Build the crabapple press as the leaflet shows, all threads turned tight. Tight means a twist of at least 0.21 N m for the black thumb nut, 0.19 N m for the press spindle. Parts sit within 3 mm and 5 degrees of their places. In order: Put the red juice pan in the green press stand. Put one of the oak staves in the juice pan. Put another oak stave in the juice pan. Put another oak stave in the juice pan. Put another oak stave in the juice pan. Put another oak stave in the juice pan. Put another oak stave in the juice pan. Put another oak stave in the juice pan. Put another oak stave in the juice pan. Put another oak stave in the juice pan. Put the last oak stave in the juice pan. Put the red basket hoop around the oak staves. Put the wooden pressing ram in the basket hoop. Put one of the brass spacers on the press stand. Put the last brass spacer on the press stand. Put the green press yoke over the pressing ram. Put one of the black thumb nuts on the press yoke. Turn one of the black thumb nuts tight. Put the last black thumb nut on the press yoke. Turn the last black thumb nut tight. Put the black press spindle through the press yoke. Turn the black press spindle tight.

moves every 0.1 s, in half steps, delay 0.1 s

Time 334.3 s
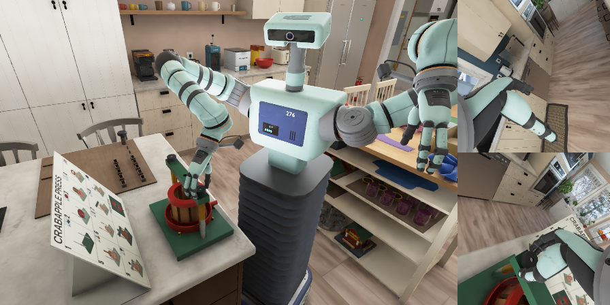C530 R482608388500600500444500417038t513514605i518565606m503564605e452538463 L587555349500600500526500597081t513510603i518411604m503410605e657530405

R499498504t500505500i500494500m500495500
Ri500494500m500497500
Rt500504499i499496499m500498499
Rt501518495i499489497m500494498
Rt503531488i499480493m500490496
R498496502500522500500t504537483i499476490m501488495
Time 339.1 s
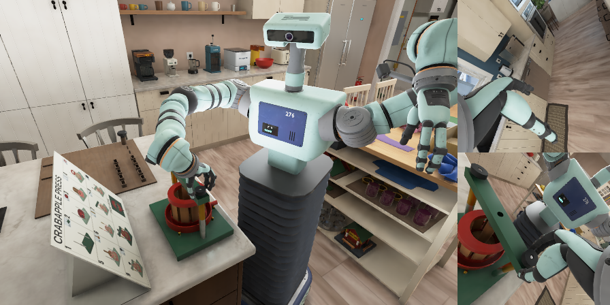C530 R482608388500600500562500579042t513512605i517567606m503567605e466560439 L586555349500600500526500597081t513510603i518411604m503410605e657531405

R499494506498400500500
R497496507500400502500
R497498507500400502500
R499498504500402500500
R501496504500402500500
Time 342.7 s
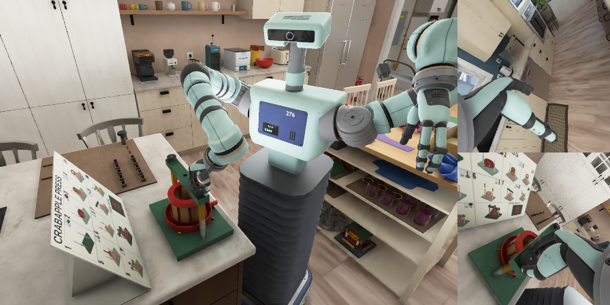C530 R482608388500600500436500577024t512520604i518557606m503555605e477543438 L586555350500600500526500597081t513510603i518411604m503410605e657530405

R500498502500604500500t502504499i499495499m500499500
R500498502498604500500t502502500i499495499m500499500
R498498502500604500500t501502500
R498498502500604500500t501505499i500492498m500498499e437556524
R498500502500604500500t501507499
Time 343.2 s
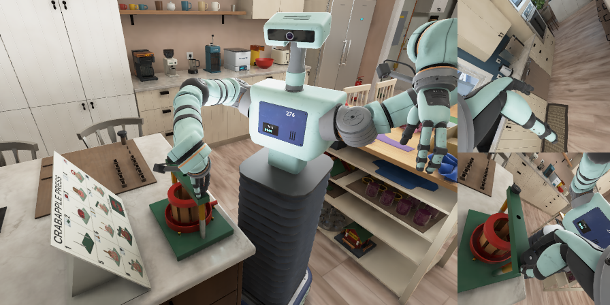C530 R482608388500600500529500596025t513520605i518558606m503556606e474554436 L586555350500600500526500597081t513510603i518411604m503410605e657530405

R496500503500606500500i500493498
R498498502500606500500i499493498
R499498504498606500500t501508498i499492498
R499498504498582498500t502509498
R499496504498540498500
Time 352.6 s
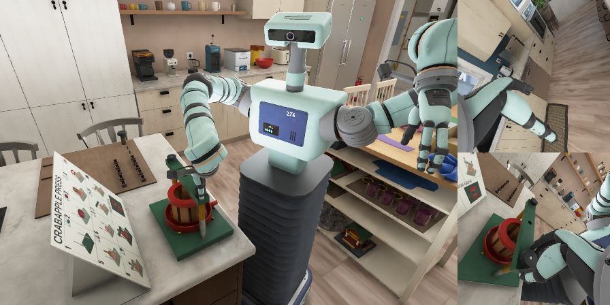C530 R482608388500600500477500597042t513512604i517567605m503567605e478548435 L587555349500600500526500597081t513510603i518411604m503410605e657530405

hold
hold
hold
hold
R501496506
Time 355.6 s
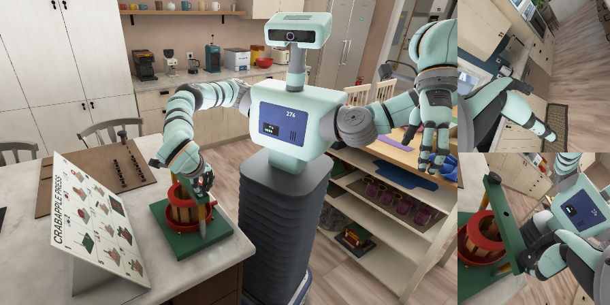C530 R483608388500600501547499589018t507525603i518558605m504554603e470557437 L587556349499600500526500597081t513510603i518411604m503410605e657531405

Rt492498499i501498499m501504501
Ri501499499m500504500
Rt498497499i501500499m500504500
Rt501493500i500504500m500507500
Rt507487502i499511501m500511501
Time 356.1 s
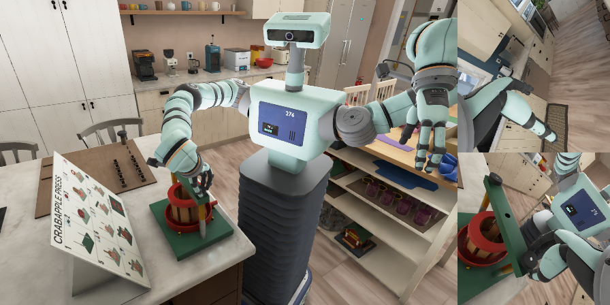C530 R482608388500600500547500588024t499522602i520558604m504559604e470557437 L586555350500600500526500597081t513510603i518411604m503410605e657531405

Rt510490502i499513501m500509501
Rt510494502i499508501m500504501
Rt508498501i499501500
Ri499497500m500499500
hold
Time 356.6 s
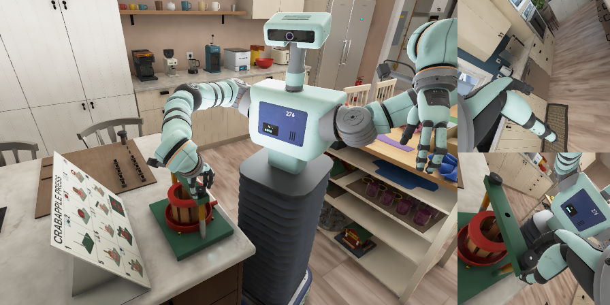C530 R482608388500600500547500588045t510511604i518569605m504568605e470557437 L586555349500600500526500597081t513510603i518411604m503410605e657531405

hold
R501478504t501494500i500505500m500505500
R499458506500498500500t501490500i500510500m500510500
R490444520500488500500
R476438537500478500500
R457452561500476500500e468438549
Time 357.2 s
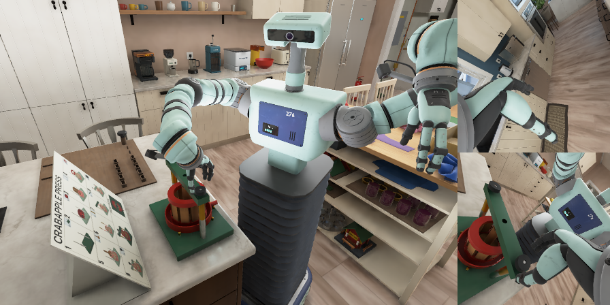C530 R481601389500600500543500590060t513503604i518576605m504576605e470551439 L586555349500600500526500597081t513510603i518411604m503410605e657531405

R440474582500476500500
R434494594500480500500
R432504594500482500500
R434510592502482500500
R436514591502482500500
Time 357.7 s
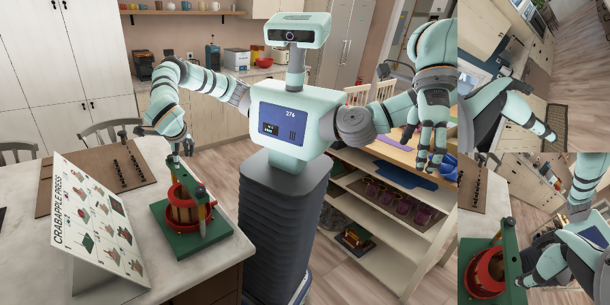C530 R466595410500600499524501597064t513501604i518577605m504578605e456539457 L586555350500600500526500597081t513510603i518411604m503410605e657531405

R436516591502482500500
R434516592502482500500
R434514592500480500500
R434516592500480502500
R434516592502480502500
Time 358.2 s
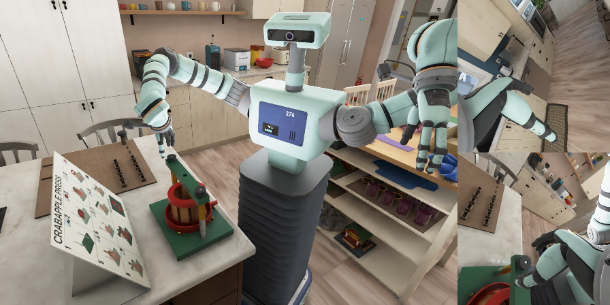C530 R450599431500600499509501600064t513501604i518577605m504578605e445536480 L586555349500600500526500597081t513510603i518411604m503410605e657531405

R434514592502480500500
R434516592500480500500
R436516591500480502500e492514585
R435516589500480502500
R433516590500482502500
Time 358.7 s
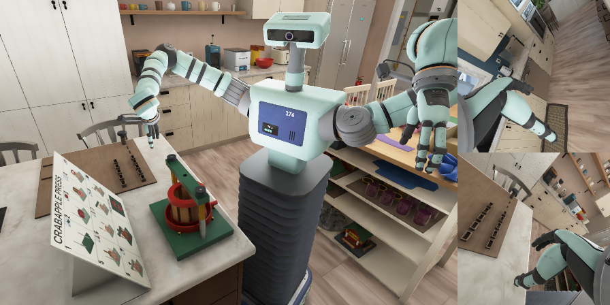C530 R430604458500600499487501599064t513501604i518577605m504578605e442536503 L586555350500600500526500597081t513510603i518411604m503410605e657531404

R434514592502482502500
R434514592502480502500
R435516589500480502500
R435516589500480502500e513540581
R433514590500480502500e516546576
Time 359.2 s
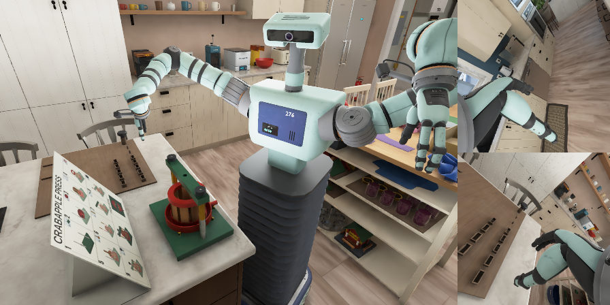C530 R414608480501600499471501596064t513501604i518577605m504578605e444541525 L586555350500600500526500597081t513510603i518411604m503410605e657531404

R432514592500480502500
R434516592500480502500
R434512592501480504500
R434512592501480504500
R435514589500480502500
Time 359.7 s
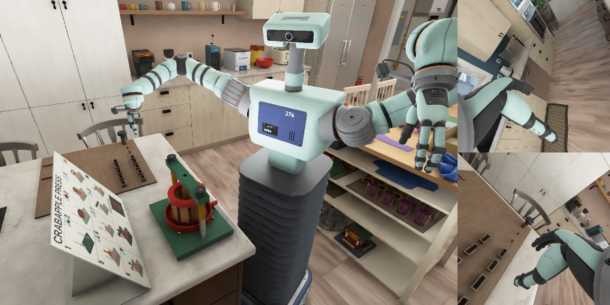C530 R394613506501600499452501588064t513501604i518577605m504578605e450551543 L586555350500600500526500597081t513510603i518411604m503410605e657531404

R434514592500480502500
R434512592501482504500
R433514590501482504500
R433516590500484502500
R435520589500484502500
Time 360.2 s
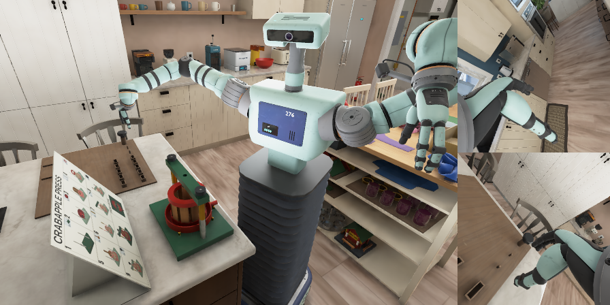C530 R376618531501600499437501578064t513501604i518577605m504578605e453554549 L586555350500600500526500597081t513510603i518411604m503410605e657531404

R437526587501482504500
R440538580501478504500e469510465
R448548569501476504500e464526462
R466558547501478504500
R482560524501484504500
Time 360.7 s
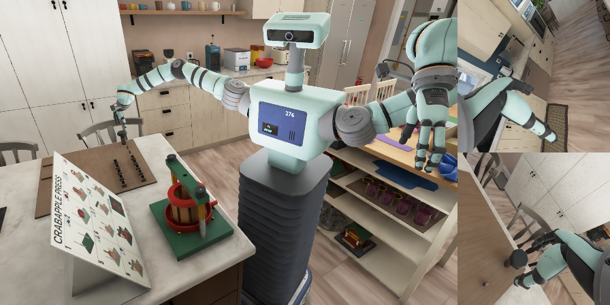C530 R360629552501600499424502565064t513501604i518577605m504578605e446556541 L586555350500600500526500597081t513510603i518411604m503410605e657531404

R494552509501492504500
R500536502
R502516500
hold
hold
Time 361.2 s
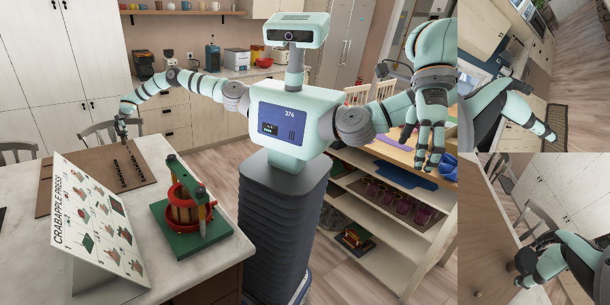C530 R357641555500600499419500559064t513501604i518577605m504578605e442563536 L586555350500600500526500597081t513510603i518411604m503410605e657531404

R502496500
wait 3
R504494497
hold
R502496498
hold
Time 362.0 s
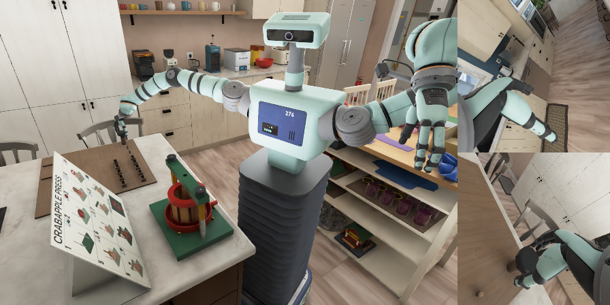C530 R357641555500600499419500559064t513501604i518577605m504578605e442563536 L586555350500600500526500597081t513510603i518411604m503410605e657531404

R502496500
Rt502512500i500490500m500490500
Rt502520501i501489501m499492501
Rt501517501i502492501m498492501
Rt501516500i502493501m499493501
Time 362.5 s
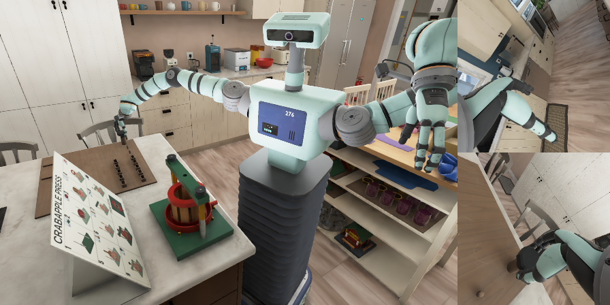C530 R357641555500600499419500559046t514511605i518570606m503571606e442563536 L586555350500600500526500597081t513510603i518411604m503410605e657531404

Rt500520498i502493501m500492501
Rt500520498i502492501m500492501
Rt498520497i501491500m500491500
Rt498520497i500491500m500490499
Rt497520497
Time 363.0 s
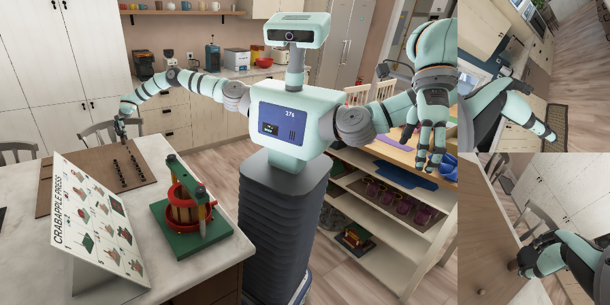C530 R357641555499600499419500559043t513515606i522570607m502570608e442563536 L586555350500600500526500597081t513510603i518411604m503410605e657531404

Ri499492500
hold
hold
hold
R502480502
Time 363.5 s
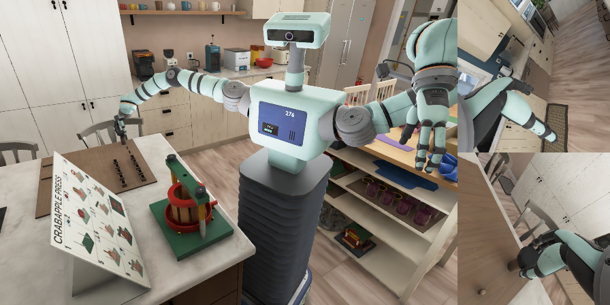C530 R357641555499600499419500559043t510515606i522570607m502571608e442563536 L586555350500600500526500597081t513510603i518411604m503410605e657531404

R502460502
R502434500
R506414497500496500500
R512416490500484500500
R520428478500470500500
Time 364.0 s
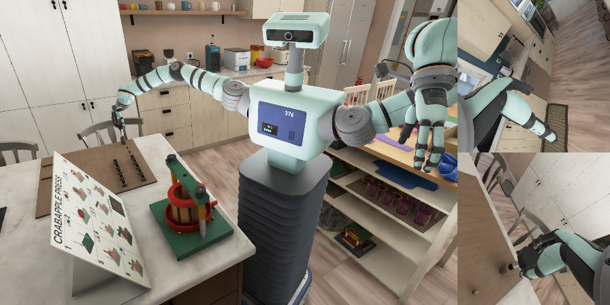C530 R357626554500600499417500556043t510515606i522570607m502571608e446557541 L586555350500600500526500597081t513510603i518411604m503410605e657531404

R537438457500464498500
R549446438500464498500
R559452426500466500500
R566460416498470500500
R567466412498472498500e541498533
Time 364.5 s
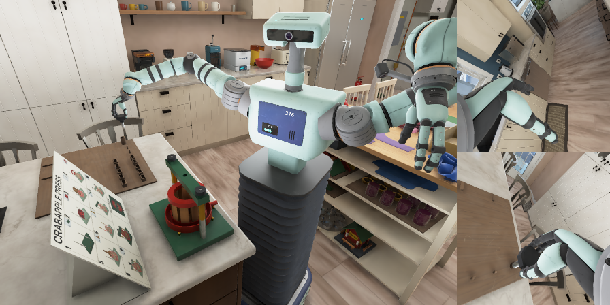C530 R369612540499600500404499528043t510515606i522570607m502571608e460552554 L586555350500600500526500597081t513510603i518411604m503410605e657531404

R569472412500472498500e533502526
R569476412500470498500e528500519
R569478412498468498500e523498514
R569478412498466498500e516498511
R569476412500466498500e509498506
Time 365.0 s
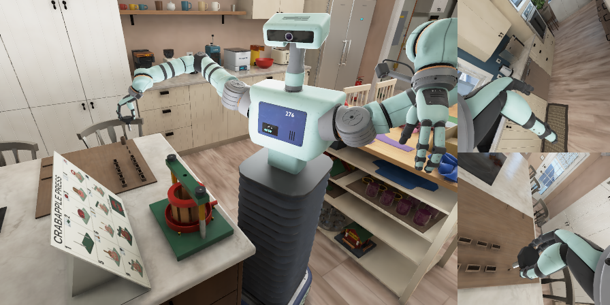C530 R387605516499600500400499500043t510515606i522570607m502571608e469551561 L586555350500600500526500597081t513510603i518411604m503410605e657531404

R569476412500466498500e502500502
R569478410499468496500e498502500
R567478410497468496500
R567478410498466498500
R569478412500466498500
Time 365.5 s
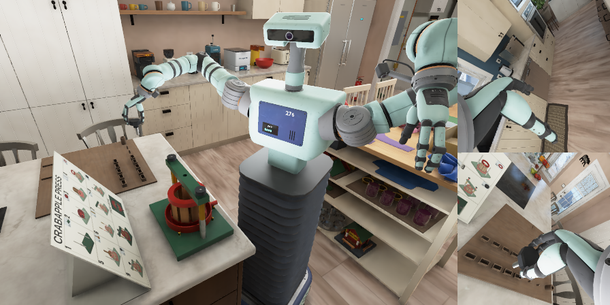C530 R405599492499600500405499470043t510515606i522570607m502571608e469551562 L586555350500600500526500597081t513510603i518411604m503410605e657531404

R569478412500466498500
R569478412499466496500
R569478412499466496500
R569478410500466498500
R569478410500466498500
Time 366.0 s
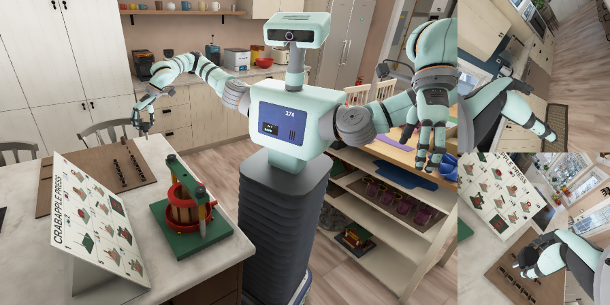C530 R421593471500600500417500444043t510515606i522570607m502571608e462549556 L586555350500600500526500597081t513510603i518411604m503410605e657531404

R569478412498466498500
R571478411498468498500
R569476412500468498500
R569476414500466498500e455488423
R569478414500468498500e462480418
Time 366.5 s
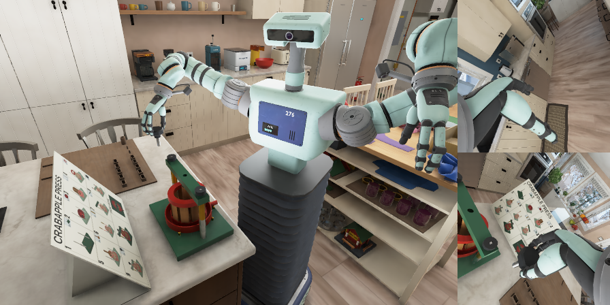C530 R441587445500600501440500420043t510515606i522570607m502571608e449548540 L586555350500600500526500597081t513510603i518411604m503410605e657531404

R569478414500472498500e465482411
R569482414498472498500e472486404
R567488414498470498500
R562498419498466498500
R556510430500464498500
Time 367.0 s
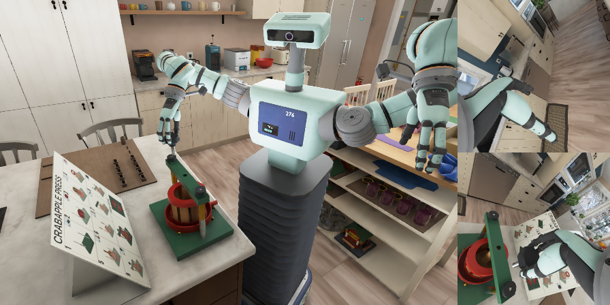C530 R460583421500600500465500406043t510515606i522570607m502571608e440543515 L586555350500600500526500597081t513510603i518411604m503410605e657531404

R540524452500466498500
R523532473498470498500
R511532492498480498500
R504526501498488500500
R500516502
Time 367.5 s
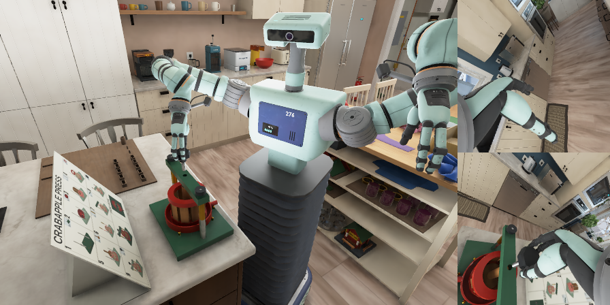C530 R467590411500600500490501400043t510515606i522570607m502571608e437546502 L586555349500600500526500597081t513510603i518411604m503410605e657531404

R500504502
hold
hold
hold
hold
R499498506
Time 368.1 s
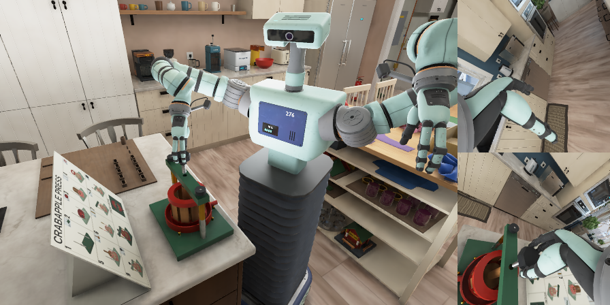C530 R468592411500600500492500400043t510515606i522570607m502571608e437548502 L586555349500600500526500597081t513510603i518411604m503410605e657531404

hold
hold
hold
R503502504498506500500
R505508503496510501500
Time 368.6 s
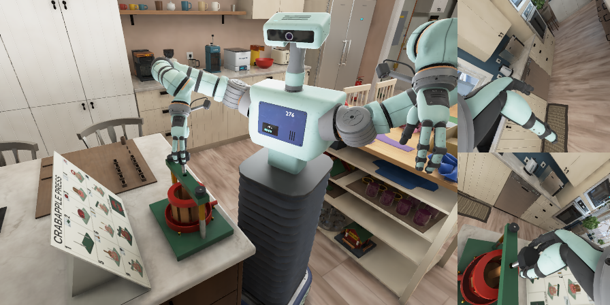C530 R467592412500600500492500400043t510515606i522570607m502571608e437548502 L586555350500600500526500597081t513510603i518411604m503410605e657531404

R505514503
R503516504498504500500
R500520502
R500524502
R501526504
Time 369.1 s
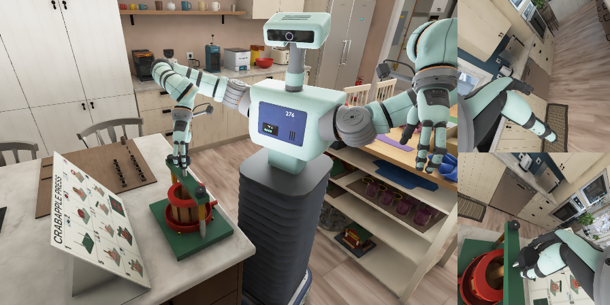C530 R468597412500600498486498401043t510515606i522570607m502571608e436549502 L586555350500600500526500597081t513510603i518411604m503410605e657531404

R501524504
R500514502
hold
R500502502
hold
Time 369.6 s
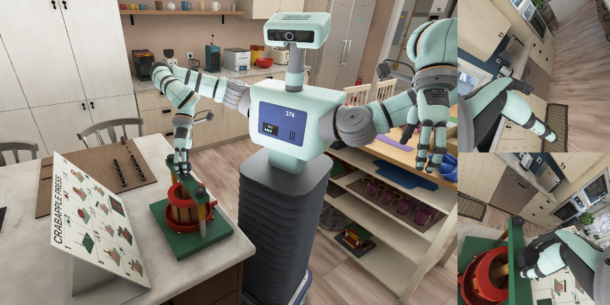C530 R468602412500600498486498401043t510515606i522570607m502571608e436552501 L586555350500600500526500597081t513510603i518411604m503410605e657531404

R500500502500506500500
R502502502502544500500
R504502499502582500500
R504500497500600500500
R502500498500604502500
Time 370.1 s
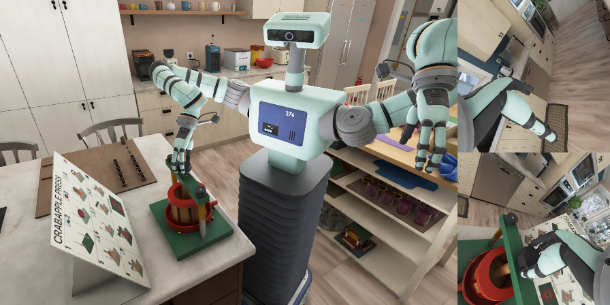C530 R468602412500600498456498410042t508516606i523570607m502571608e437550495 L586555350500600500526500597081t513510603i518411604m503410605e657531404

R502500498500604502500
R502500498500606502500
R500500498500606500500
R498500498500604500500
R498500500500604502500e546484432
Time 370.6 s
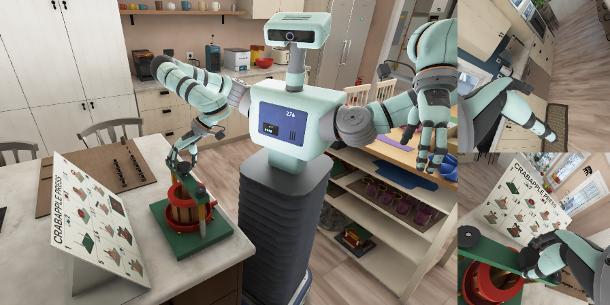C530 R469602411499600499401499486042t507516606i523570607m502571608e446542470 L587555349500600500526500597081t513510603i518411604m503410605e657531404

R498500500502604502500
R498500500500604500500e536498453
R496500501500604500500
R496500503500604500500e519510470
R496500503500606500500
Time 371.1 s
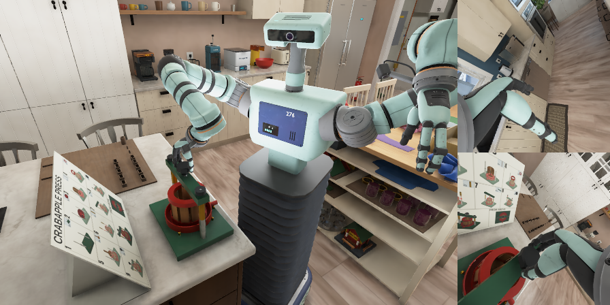C530 R468602410499600501433498574042t507516606i523570607m502571608e456540456 L586555349500600500526500597081t513510603i518411604m503410605e657531404

R496500503500604500500
R499500504500604500500
R499500504500604500500
R499500504500604500500
R499500506500604500500e447594543
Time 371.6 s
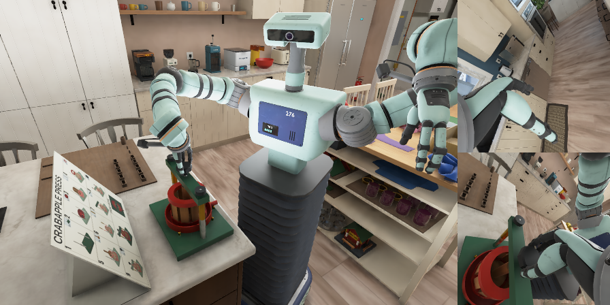C530 R467602410500600502524498597042t509516606i523571607m502571608e452550456 L586555349500600500526500597081t513510603i518411604m503410605e657531405

R499500506500604498500
R501500506500604498500
R501500508500604498500
R503500507500606498500e480610557
R503500506500606498500e490604557
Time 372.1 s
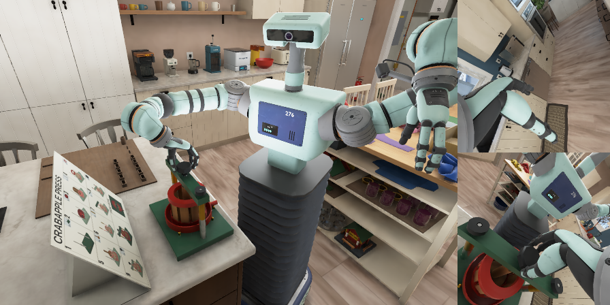C530 R466602411501600500594499535042t509516606i523570607m502571608e440576469 L586555350500600500526500597081t513510603i518411604m503410605e657531405

R505500505500604498500
R505500505500604500500
R505500503500604500500e510576543
R507500503500604498500
R507502503500604498500
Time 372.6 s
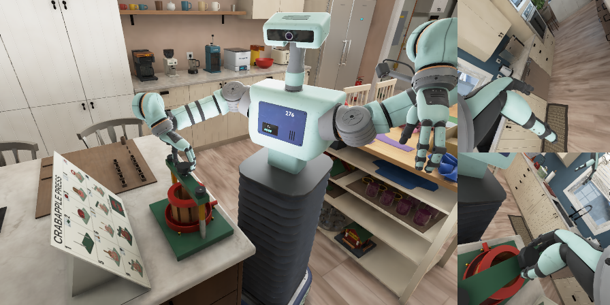C530 R467602412500600499581499441042t508515606i523570607m502570608e439599483 L586555350500600500526500597081t513510603i518411604m503410605e657531404

R506500501500596498500
R504500501498560498500
R502500502498522500500
R502500500
hold
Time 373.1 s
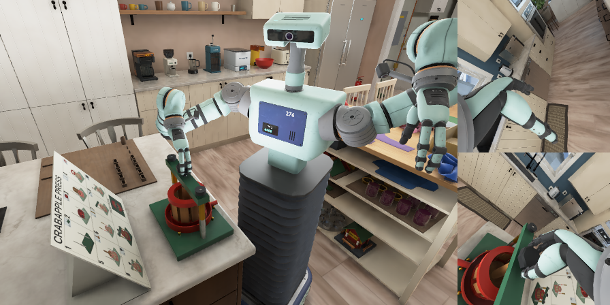C530 R467602412501600498528497404042t507516606i523570607m502571608e441606488 L586555350500600500526500597081t513510603i518411604m503410605e657531404

Rt500500499i501506500m500505500
Rt498484498i501509500m500510500
Rt498481497i501511499m499512500
Rt498480496i500504499m500507499
Rt500494498i497506498m501500498
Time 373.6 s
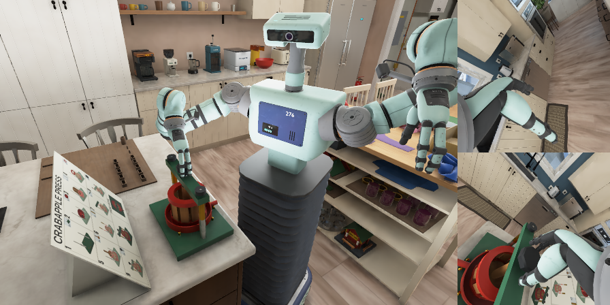C530 R467603412501600498528498404065t506502605i524579607m501580608e441606488 L586555349500600500526500597081t513510603i518411604m503410605e657531404

Rt501505500i496506499m502498499
Rt502510501i496506498m502498498
Rt502510501i497506499m501498499
Rt501507500i498504498
Ri499500499m500499499
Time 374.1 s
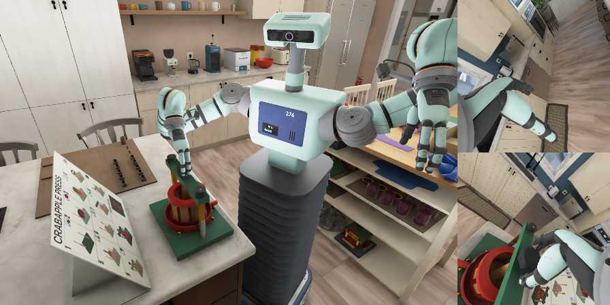C530 R467603412501600498528498404062t507506604i519584606m503578606e441606488 L586555350500600500526500597081t513510603i518411604m503410605e657531404

hold
Rt500501500i499496500
Ri499495500
R501498504500494500500t505495501i500492500m500497500
R498498502502456500500i500494500
R498498500502416500500m500498500e496482480
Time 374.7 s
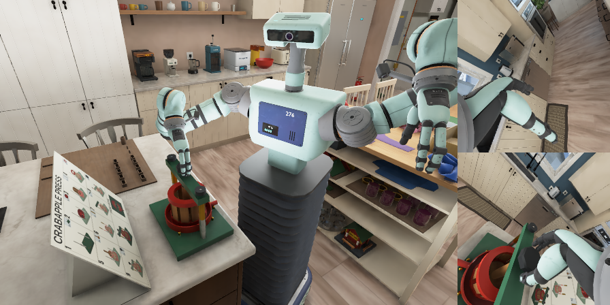C530 R468603412501600498529498404057t508508604i518578605m503577605e441606488 L586555350500600500526500597081t513510603i518411604m503410605e657531404

R498498498500398500500
R499498496500394500500
R500496498500394502500t501500500
R502496500500394502500
R502496502498396500500e504420444
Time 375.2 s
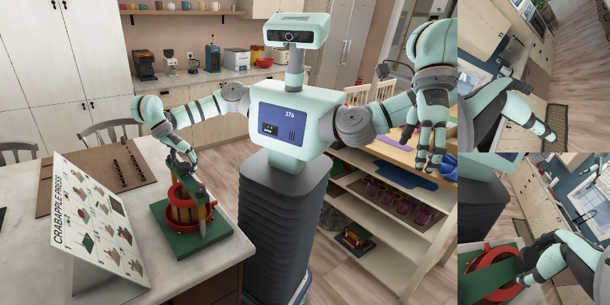C530 R467603411501600501594499465058t512504605i518575605m503575605e438594480 L586555349500600500526500597081t513510603i518411604m503410605e657531404

R502496502498394500500
R502496502498394500500
R500498502498396500500
R502498502498394500500
R502498502498394500500e548390450 Le500502498
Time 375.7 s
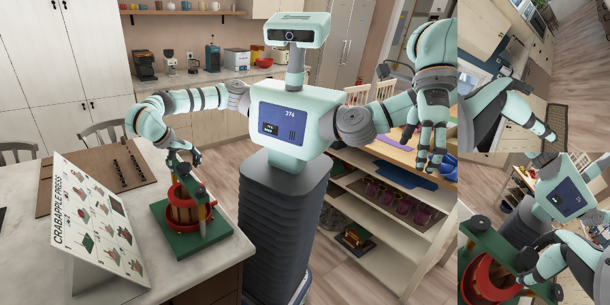C530 R467603411500600500580500560058t513504605i518575605m503575605e442569465 L586555349500600500526500597081t513510603i518411604m503410605e657531405

R499496504498394500500
R499496504500394500500
R499498504500394500500
R499498504500394500500
R499498504500394500500
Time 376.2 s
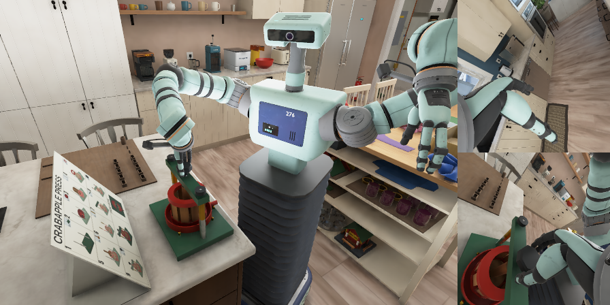C530 R468603411500600500493500600058t513504605i518575605m503575605e454544456 L587555349500600500526500597081t513510603i518411604m503410605e657531405

R499498504498396500500
R501498504498396500500
R501496504500396500500
R498496502500396500500
R498498502500396498500
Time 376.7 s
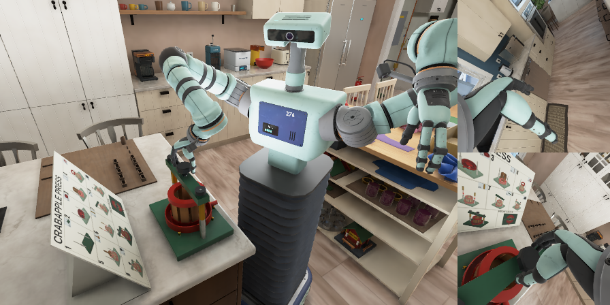C530 R467603411500600500412500547058t513504605i518575605m503575605e456533461 L586555349500600500526500597081t513510603i518411604m503410605e657531404

R501498504500396498500e460502567
R499498504500396498500
R499498504500396498500
R499498504498396498500
R500498502498396498500
